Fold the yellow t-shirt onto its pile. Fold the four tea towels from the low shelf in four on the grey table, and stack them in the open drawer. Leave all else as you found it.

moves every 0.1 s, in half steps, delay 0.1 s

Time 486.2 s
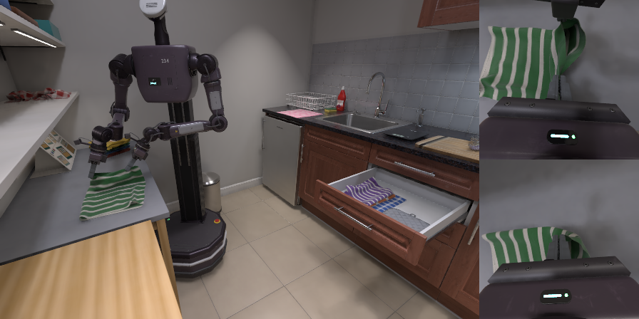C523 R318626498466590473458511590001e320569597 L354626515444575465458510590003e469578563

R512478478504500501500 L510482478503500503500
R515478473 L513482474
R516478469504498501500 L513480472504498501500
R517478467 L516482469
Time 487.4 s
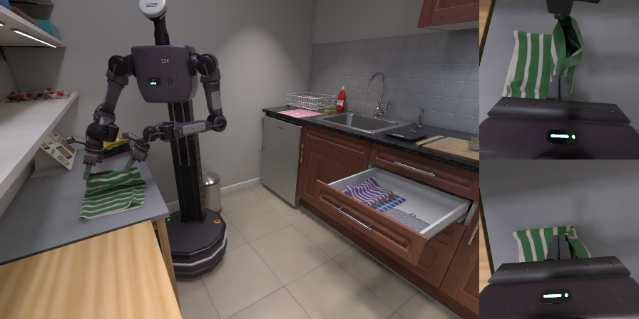C523 R328618476463591479456502590001e313570567 L362619495442576470456502590003e467579564

R520512462504500501500 L517512465
R520514462503500503500 L515514465502500500500
R518514463 L515514465504500501500
R517514465502500500500 L515514467503500503500
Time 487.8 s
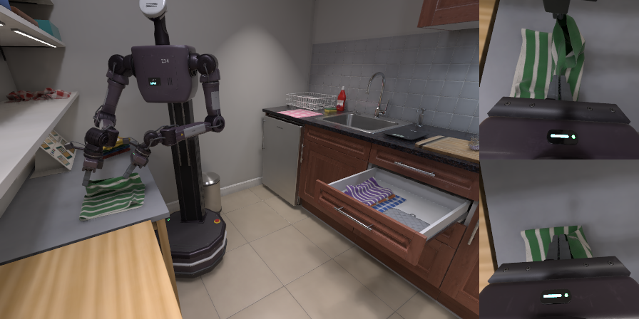C523 R332621467462591482456499590001e318571557 L365623487441576472456499590003e464579562

R517516467504500501500 L514516470503500503500
R517518467503500503500 L514516470
R514520469503500503500 L514518470504500501500
R514522470 L514518470504500501500
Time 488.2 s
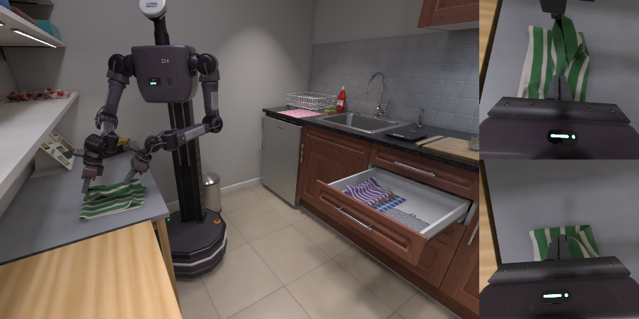C523 R335625459461591485456496590001e325571549 L368627480440575474456496590003e462579558

R514524470502500500500 L513520474503500503500
R513526474504500501500 L512522476503500503500
R512526476503498503500 L512524476504500501500
R512526478503498503500 L510522478504500501500
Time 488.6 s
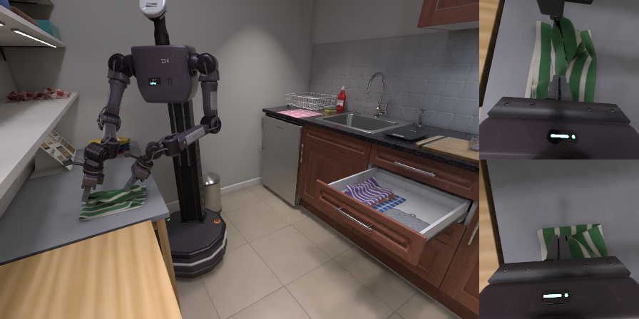C523 R338631452460591487456493590001e333570542 L371632473439575476456493590003e460578553

R509524482 L509520482
R506518485502500500500 L505516487501500502500
R504516491 L504514491
R504510493 L504510493502500500500
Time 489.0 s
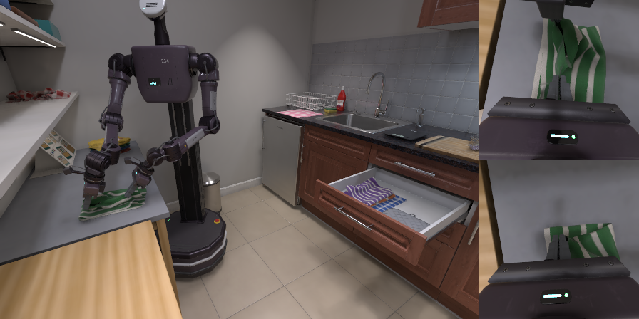C523 R340637447458590489456490589001e339569537 L372636469438575478456490589003e459577549

R503508497 L503506495
L502502499
hold
hold
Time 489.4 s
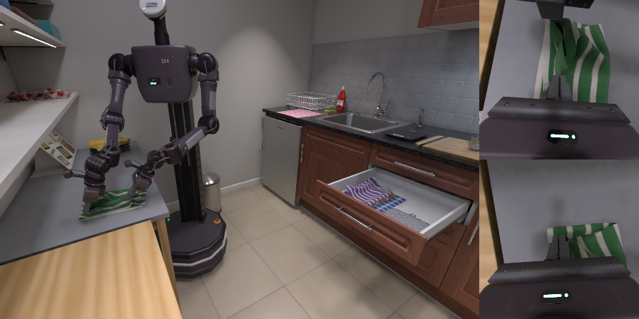C523 R340639446458590489456490589001e341568535 L373638467438575479456489589003e458577547

hold
R501498502
hold
L500500500
hold
L500498502
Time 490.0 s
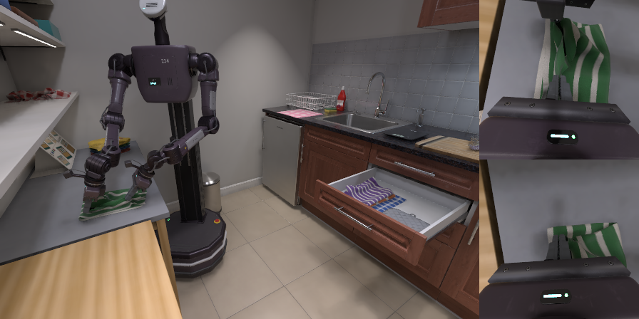C523 R340639446458590489456490589001e341568535 L373638467438575478456490589003e458577547

hold
hold
R499498498501500502500 L503498497
R498498491 L506498493502500500500
R498498485502502500500 L507498487
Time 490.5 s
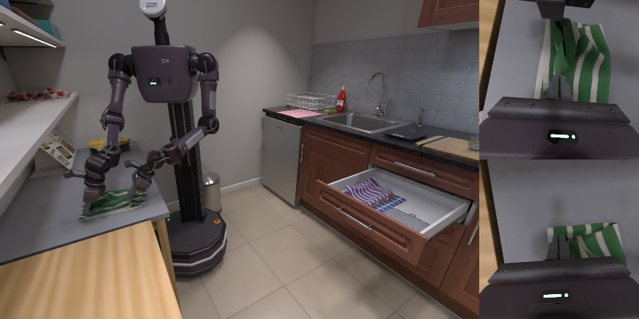C523 R340639445458590490456490589001e341568535 L373638467438575478456490589003e458577547

R498498485504502501500 L508498485501500502500
R498498483 L510498486503500503500
R498498485502498500500 L512498486
R497496489 L509498488502500500500
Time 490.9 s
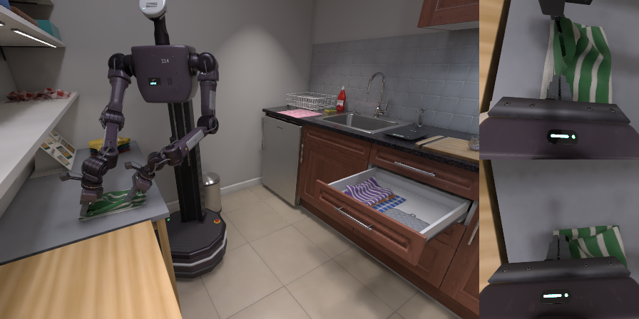C523 R340639441457590492456487589001e344565530 L375638463437575480456487589003e458576544

R496496491501500502500 L506500491
R497498495 L505500497
hold
hold
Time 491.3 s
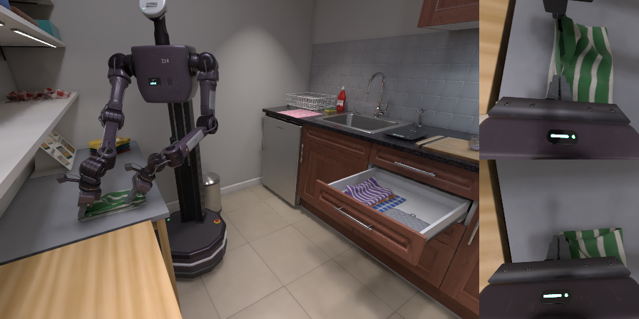C523 R340639439457590493456486589001e346562527 L375638461436575480456486589003e457575541

hold
R494494507498500500500 L502496509
R493490513 L499492512
R489486518496502499500 L495488519499500498500
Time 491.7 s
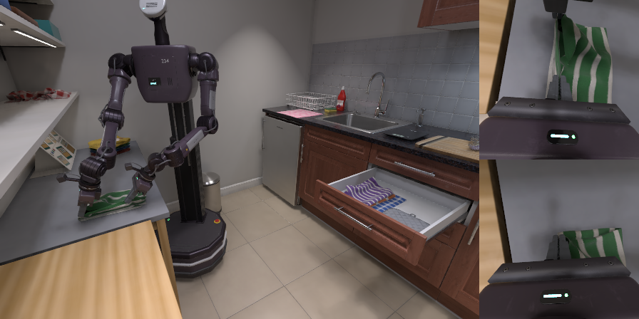C523 R340638440457590492456486589001e345563527 L375638461436574480456486589003e457575542

R488484524 L493486527497500497500
R487484526496500501500 L493484529
R487484526496500501500 L493484527497500497500
R487484526496500499500 L493484527
